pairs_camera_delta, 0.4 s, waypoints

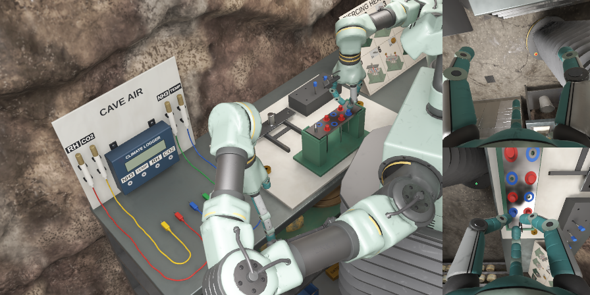R 383 -140 1531, 14 72 68, -15 -66 74, 16, tips 0 -17 146, 13 8 146, -14 8 146. L 57 132 1055, 14 73 67, 50 -64 59, 142, tips 0 82 147, 71 -41 147, -71 -41 147. Base. Camera 1159, -14 -73 -67

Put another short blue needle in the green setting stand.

R: position x=-45 y=-90 z=+83 rotation rx=+3.0 ry=+18.5 rz=+16.8 grip=+5 thumb thumb_x=+0 thumb_y=-2 thumb_z=+0 index index_x=+3 index_y=+2 index_z=+0 middle middle_x=-2 middle_y=+2 middle_z=+0 | L: position x=+0 y=+0 z=+0 rotation rx=+0.0 ry=+0.0 rz=+0.0 | base forward=+0 left=+0 turn_left=+0.0
